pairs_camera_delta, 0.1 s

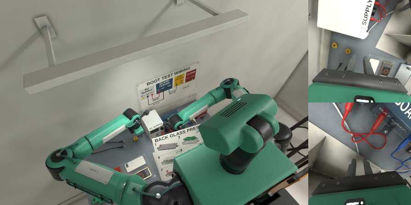R 177 253 1165, 24 68 69, 39 -72 57, 22. L -87 194 1096, 16 57 80, 51 65 -56, 23. Base. Camera 1108, -5 -64 -77

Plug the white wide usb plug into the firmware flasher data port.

R: position x=+0 y=+2 z=+0 rotation rx=+0.1 ry=+0.0 rz=+0.1 | L: position x=-49 y=+21 z=+16 rotation rx=+0.1 ry=+5.4 rz=+7.5 | base forward=+0 left=+0 turn_left=+0.0
